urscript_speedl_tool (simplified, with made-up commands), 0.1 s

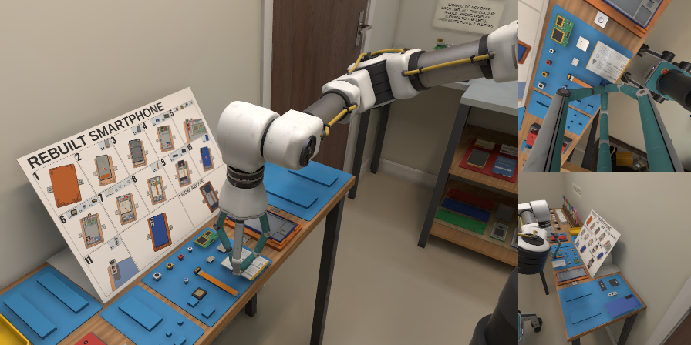R -32 563 543, -6 100 1, 81 6 -59, 1, tips 0 -5 199, 7 2 200, -7 3 200. Base. Camera 612, 1 54 84, 100 -1 0

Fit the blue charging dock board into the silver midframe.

speedl(in_tool([0.221, -0.010, -0.014, -0.01, -0.09, 0.01]), a=5)
rq_move(255)
set_thumb([0.000, 0.000, 0.000])
set_index([0.000, 0.000, 0.000])
set_middle([0.000, 0.000, 0.000])
set_base([0.000, 0.000, 0.00])
